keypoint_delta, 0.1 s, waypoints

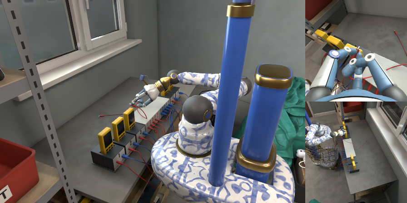R -119 529 983, -85 49 -18, 18 60 78, 11, tips 0 -7 143, -18 -10 95, -5 12 146. Base. Camera 1501, -2 47 88, 100 4 0

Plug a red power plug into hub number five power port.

R500499499500468470489459450t500511493i500500500m506481493 B500500500
